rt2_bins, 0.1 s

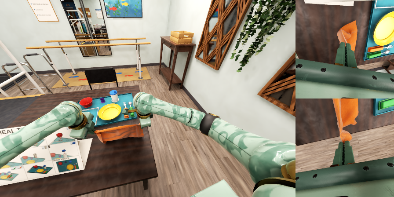R 465 -107 206, 23 -1 -97, 97 -5 23, 2. L 500 164 207, 24 -5 -97, 91 -32 25, 2. Base. Head -18 40. Camera 134 -27 677, 73 -24 -64, -31 -95 0

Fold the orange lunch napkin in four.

0 116 130 117 128 132 128 246 116 130 116 128 131 128 255 128 128 128 128 128
